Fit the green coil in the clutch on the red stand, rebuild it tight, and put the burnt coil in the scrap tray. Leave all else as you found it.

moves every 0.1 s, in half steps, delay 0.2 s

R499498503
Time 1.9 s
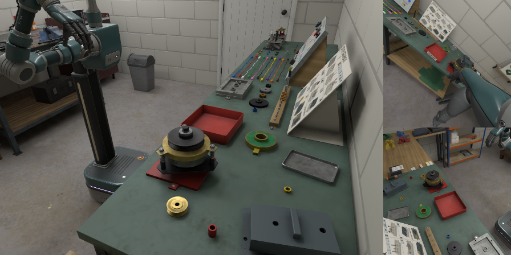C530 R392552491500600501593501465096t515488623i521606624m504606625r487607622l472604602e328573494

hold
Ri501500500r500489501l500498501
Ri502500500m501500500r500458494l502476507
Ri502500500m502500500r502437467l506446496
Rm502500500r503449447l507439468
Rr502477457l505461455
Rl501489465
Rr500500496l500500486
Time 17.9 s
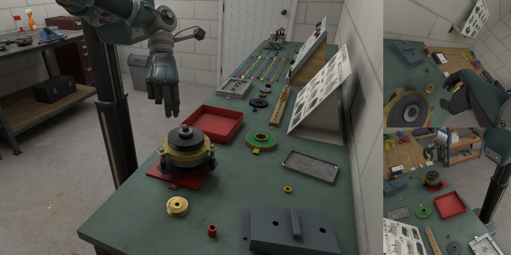C530 R482573395500600493510493401025t515527624i524566626m506567625r490540566l479539559e412490393

R458492474499514498500e440522505
R459496480501514497500
R463500484502512499500
R470506493504510498500e457542503
R477510498505508497500e462548503
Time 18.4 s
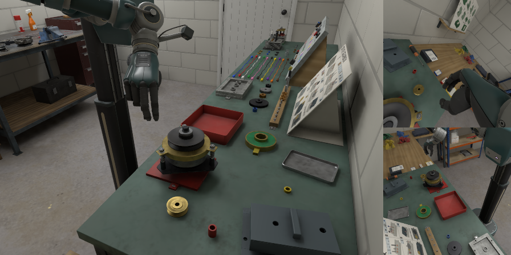C530 R471571387501600492497492400025t515527624i524566626m506567625r490540566l479539559e397495394

R483514506506504499500e465554502
R490516512508502498500e474554502
R500518518508500498500e481554498
R509518522508498498500e494552496
R518518527508494498500e504548494
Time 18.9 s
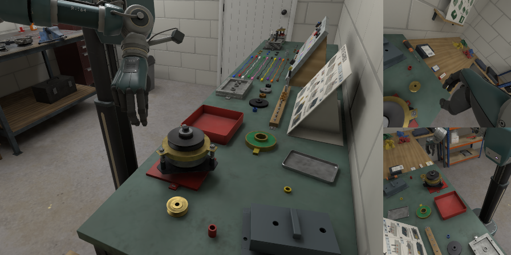C530 R466574387502600497492497400025t515527624i524566626m506567625r490540566l479539559e388507395

R524514531508492498500
R529510532506490499500
R533508535506488499500e522540491
R535506536504486498500e527522491
R538500537502484499500e533514490
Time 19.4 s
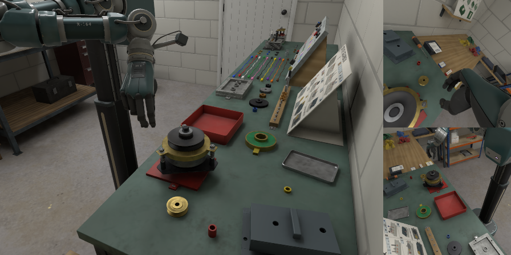C530 R470578393503600504497504400025t515527624i524566626m506567625r490540566l479539559e390522393

R538498537502482499500e534516492
R536494533500484500500e534516492
R536492532498484501500e536508491
R535490530496484500500e537506493
R531488527496484500500e530502494
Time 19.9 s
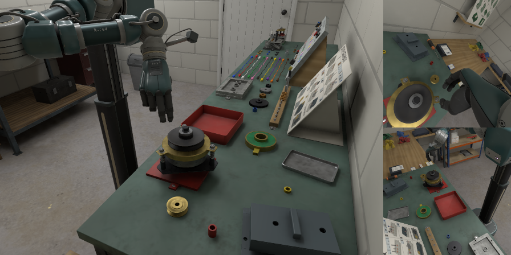C530 R480578401502600507511507401025t515527624i524566626m506567625r490540566l479539559e399529391

R527488527496486502500e528498493
R525488523496488502500e529498495
R521488521496488500500e526498498
R517488516496490500500e519492497
R513490514496492500500
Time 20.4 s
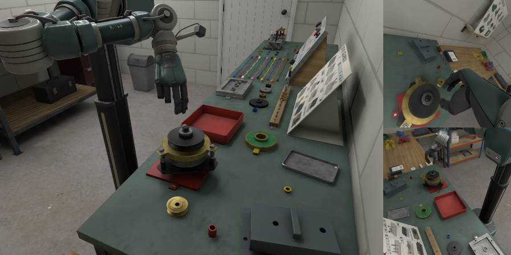C530 R487576407501600504523504403025t515527624i524566626m506567625r490540566l479539559e409530389

R510490511496494500500
R507494510
R504496507498498501500
R502498504
hold
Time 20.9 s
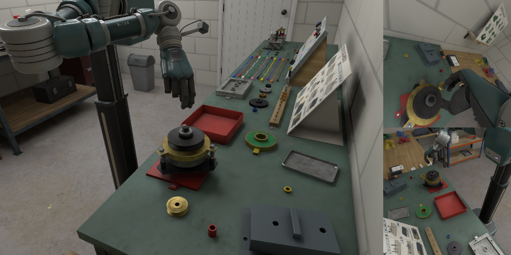C530 R491574410500600500530500404025t515527624i524566626m506567625r490540566l479539559e414529389

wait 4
R497498504
hold
hold
hold
R499498503500506500500
R499498503500516500500
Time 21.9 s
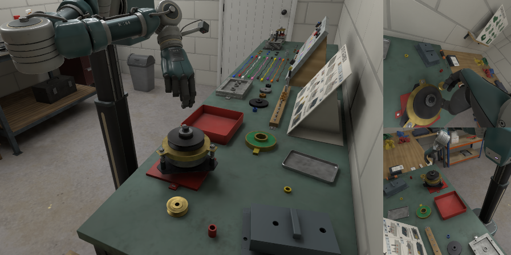C530 R491574410500600500530500405025t515527624i524566626m506567625r490540566l479539559e414530389

R499508503500534500500e531508500
R498526505500550500500e548514503
R499548507501560502500e555496500
R498562505501566502500e560478500
R499556503498560501500e554476500
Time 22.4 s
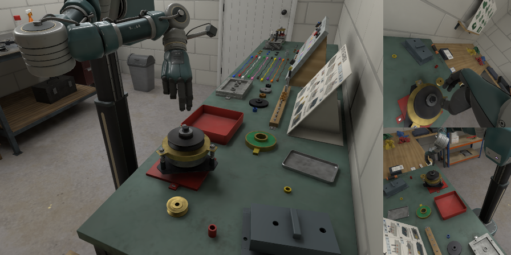C530 R491577410500600500504500400025t515527624i524566626m506567625r490540566l479539559e420531389

R497546504497550499500e542490504
R497528504500532500500e521502503
R497512504500514500500e507502501
hold
hold
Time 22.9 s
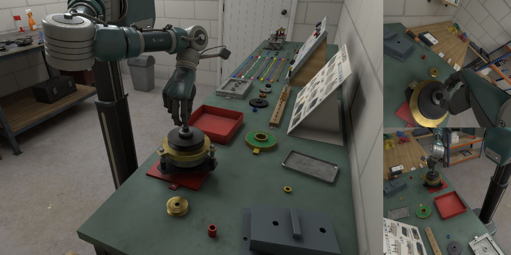C530 R491588410500600500464500407025t515527624i524566626m506567625r490540566l479539559e433529389

hold
R500512504
R501526506
R501530506
R500522504t500502501i500496500m500497500
R499512503t500504501i500494500m500495500
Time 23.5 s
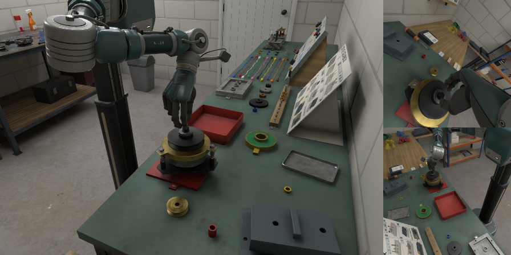C530 R491591411500600500464500407025t515527624i524566626m506567625r490540566l479539559e433530390

Rt500505500i500494500m500495500
Rt500506500i500494500m500495500
R499498503t500506500i500494500m500495500
Rt500500499m500495500
Rt500503499i499497499m500499499
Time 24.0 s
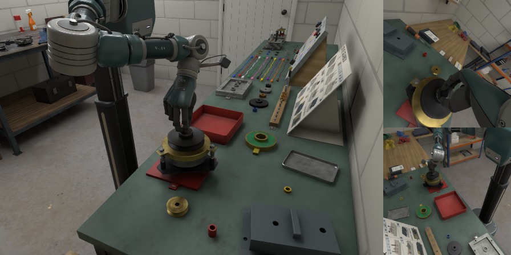C530 R491594411500600500464500407015t515531625i524560626m506561626r490540566l479539559e434531390

Rt501510497i499495498m500497498r500500499l500500499
Rt501518495i498493497m500494497r500500497l500500497
Rt502520493i498491496m500492496
R497498504500484500500i498490496r500500497l501500497
R497498504500454500500t502518494r500500497l501501498
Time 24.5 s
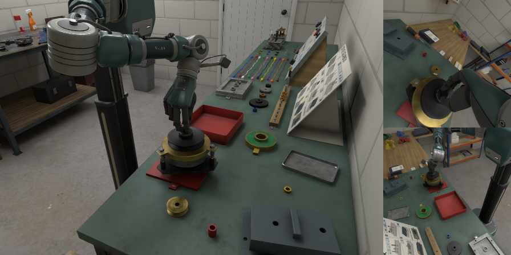C530 R491594411500600500464500407011t515533625i524558626m506559625r490540564l479539558e434531390

R496498502502418499500l501501498
R496498502502392499500r500500497l500500498e402466490
R497498504499378498500
R497498504499372498500r500501497l500500498
R497498504499376498500
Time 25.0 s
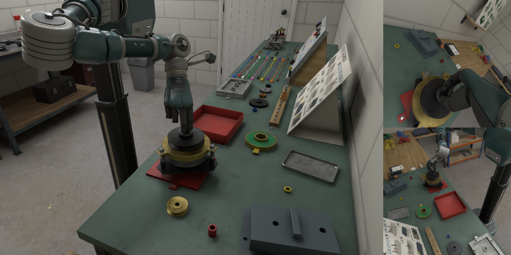C530 R491594411499600501522501402010t516533624i524558626m506559625r490540560l479540554e422528388

R498498501499388498500
R498498501499398498500t501518494r500501498l500501499
R498498501502410499500
R498498501502422499500
R498498501501430497500r499501499l500501499
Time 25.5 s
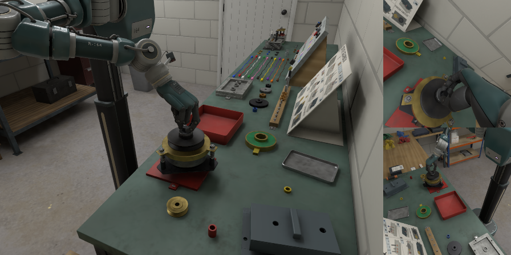C530 R490594411499600500593501464010t516533624i524558626m506559625r490541557l478541552e395522392

R498498501501432497500
R500498500502432499500
R500498500500432500500
R500498500500432500500
R501498502500426500500
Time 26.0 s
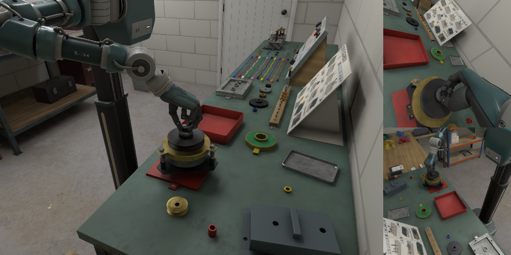C530 R490594410499600500597501525010t516534624i524559626m506559625r490542556l478542551e390520393

R501498502502416499500e549504483
R501498502502408499500
R501496502501394502500
R501498502501382502500
R502498504501372502500e615510488
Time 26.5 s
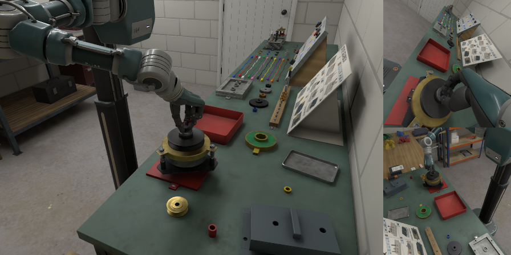C530 R490594410501600499558500581010t516534624i525559626m506559625r490542556l478542551e399521390

R502498504501370502500
R502498504498370501500
R500498504498372501500e602502508
R500498504499370503500
R500498504499372503500
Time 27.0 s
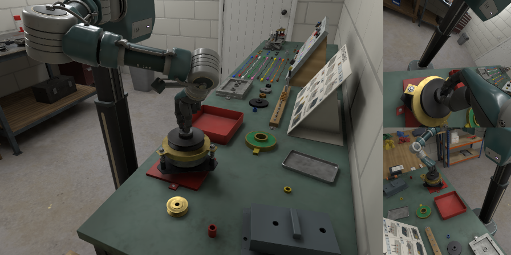C530 R491594410501600500455501589010t516534624i525559626m506559625r490542556l478542551e425524388

R500498504499384503500e560496513
R500498504498404501500
R500498504498440501500
R499498503498474501500
hold
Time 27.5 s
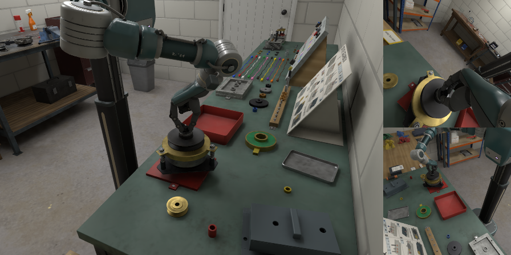C530 R491594411500600500401500514010t516534624i524559626m506559625r490542556l478542551e442523391

hold
R497498504t500510497i498493498m500495498
R498500505501502502500t500502500i500499500m500499500
Rt500499500i500501500m500501500
Rt500499500i500502500m500502500
R497500504500502500500t500499500i500502500m500503500
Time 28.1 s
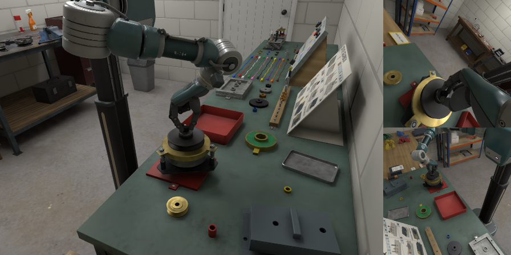C530 R491594411499600500400499509012t515532625i524559626m507559625r490542556l478542551e443523391

R497498504500508500500t500498500i500503500m500503500
R499498503500530500500t500494499i500507499m500505500r500499502l500499502
R498498501499558498500t500494499i499506499r500499503e479500494
R498500501499592498500t500497500i499504500m500503500r500498507l501498506
R498498501500614500500l501499503
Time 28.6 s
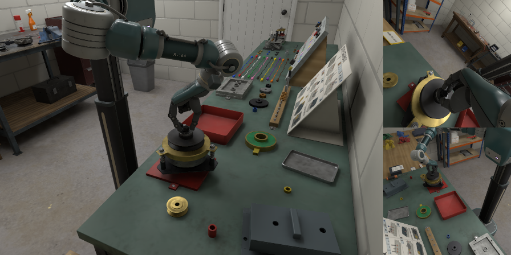C530 R491594411499600500402499522022t515528624i524565625m507565625r490542557l478541552e443524391

R496498502501626502500t500501500l501498504e429506488
R498498501500628500500i500499500r500500502l501499503
R497498504500630500500r500500502
R497498504499630498500r500500502e394490496
R497498504499628498500r500500502l500500501
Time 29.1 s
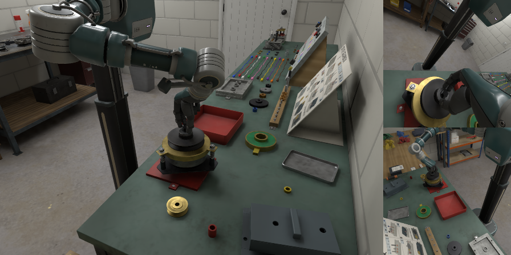C530 R491594410499600500466500594025t515526624i524567626m507567625r490540564l479539558e428524389

R499498503499626498500
R497498504499618498500
R497498504499606498500
R498498505499594498500
R500498504499582498500
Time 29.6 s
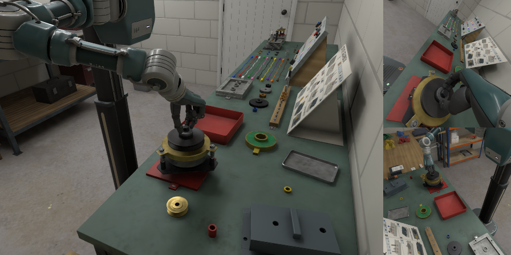C530 R490594410499600500566501575025t515527624i524567626m507567625r490540566l479539559e402522390

R500498504499574498500
R498500505500570500500
R499500507502570499500
R500498504500570500500
R500498504500570500500
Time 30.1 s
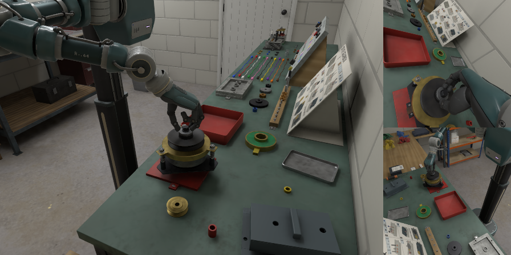C530 R490594410499600500599501517025t515527624i524567626m507567625r490540566l479539559e390520393

R500500504500572500500
R502500504499582498500
R501498502497592499500
R502498504498604501500t500504500i500494500m500495500e584514477
R502498504500616500500
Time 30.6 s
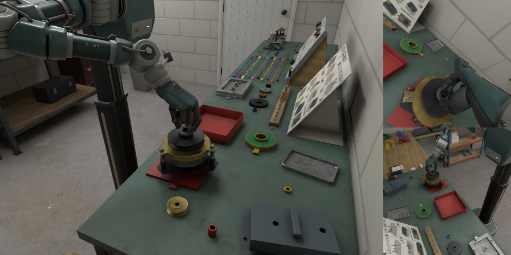C530 R490594411499600500589501454025t515527624i524567626m507567625r490540566l479539559e393521392

R504498503500624500500t500504500i500494500m500495500
R502500504499628503500t500504500i500494499m500495500e636530496
R499500503499622503500i500494500m500495500
R499498503499604503500t500504500i500496500m499500500e592522511
R496500506499576503500t499500500i500499500m500498499
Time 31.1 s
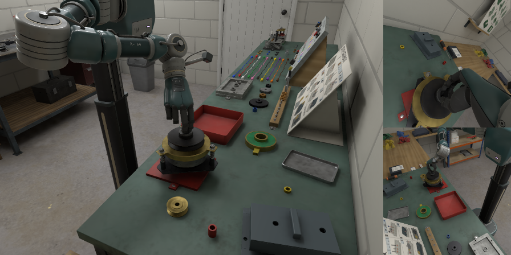C530 R491594411500600500508500400013t515531624i524559625m507561626r490540566l479539559e420527388

R496500506499540503500t501506498i499498498m499495497r500500499
Rt502512496i499495497m500490496r500500497l501500498
Rt502515495i498492497m499490496
Rt501515495r500500497l501501497
R497498504501496502500t500515495r500500497
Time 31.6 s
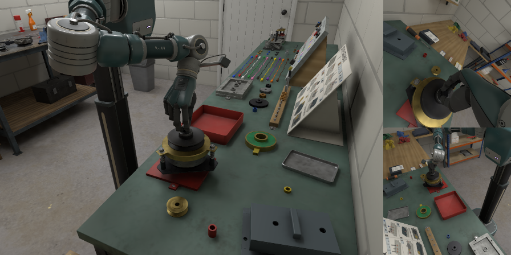C530 R491594411500600499464499407010t516534624i524557625m506560625r490540564l479539558e434531390

R497498504503470501500l501500497
R495498504503440501500r500500497l500500498
R495498504502406499500e422474491
R495500504500384500500t498514495r500501497l500500498
R495498504500372500500
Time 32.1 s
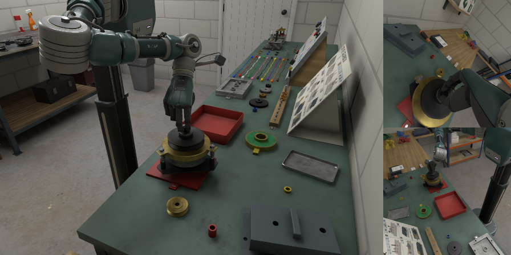C530 R491594411500600500489500401009t517534624i524557625m505559625r490540560l479539554e430530389

R495498503500370500500t497514495r500501498l500501498
R495498503500380500500
R496498502499392498500
R496500502499404498500i498491497r500501499l500501499
R496498500501414497500
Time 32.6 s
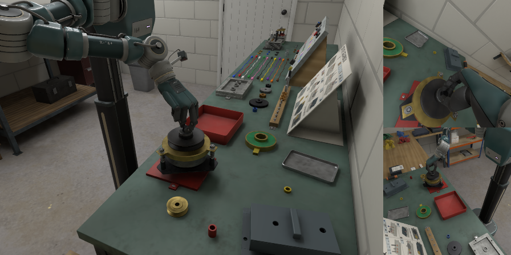C530 R491594411499600500580501440009t517535624i524557625m505560625r490541557l478540552e401523390

R496498500502424499500t496513495r500501499l500501499
R497498499500428500500
R497498499499430498500
R497498499499430498500i499492497r499501499
R497498499499430498500
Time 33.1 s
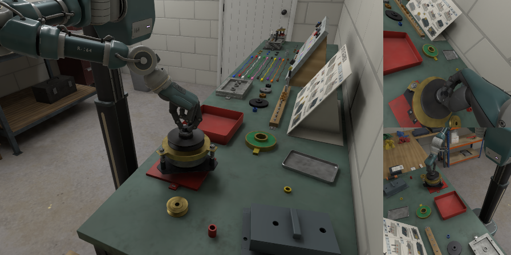C530 R490594411498600500600502505009t516534624i523557625m505560625r490542556l478542551e390520393

R499498498500430500500
R499498498500422500500
R499498498502412499500e554504483
R500498500501402497500
R502498499499390498500
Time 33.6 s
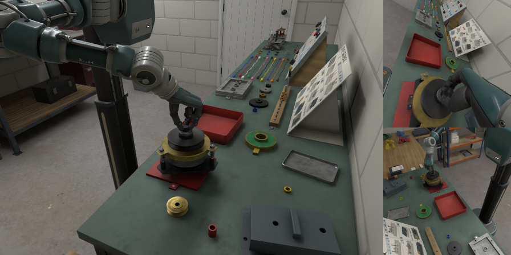C530 R490594411498600500578501563008t516535623i524556625m505560625r489543556l478542551e395521392

R502498499499378498500t496513495e608510485
R503498501500372500500
R503498501500370500500
R504498503500370500500e612504505
R502498504500368500500
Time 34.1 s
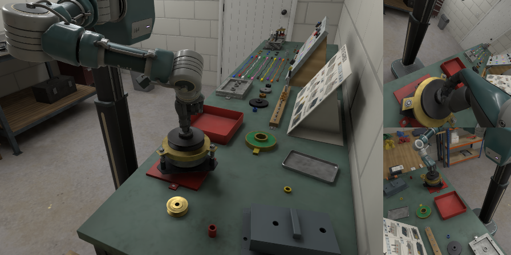C530 R490594410499600500491500600008t515534623i524555625m505560625r489543556l478542551e416523388

R503498505500368500500
R503498505502374499500e569496513
R503498505502390499500
R502498508500414500500
R502498508500450500500
